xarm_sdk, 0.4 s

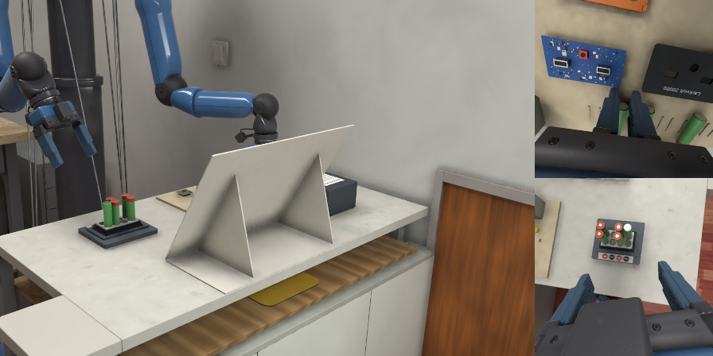R 511 -31 174, 39 37 -84, 68 -73 0, 94. L 394 482 23, 8 3 -100, -42 91 0, 17. Base. Camera 1901 -63 562, -90 32 -31, 33 94 4
right.set_servo_cartesian([511.0, -31.2, 173.8, -179.8, -32.8, 43.0])
right.set_gripper_position(850)
left.set_servo_cartesian([393.6, 482.2, 22.6, -179.8, 4.8, -154.9])
left.set_gripper_position(154)
base.move(0.0, 0.0, 0.0)

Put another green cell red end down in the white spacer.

right.set_servo_cartesian([511.0, -31.3, 173.8, -179.8, -32.8, 43.0])
left.set_servo_cartesian([391.5, 434.3, 56.5, -171.3, 1.2, -145.6])
left.set_gripper_position(0)
base.move(-0.1, -0.1, 0.0)
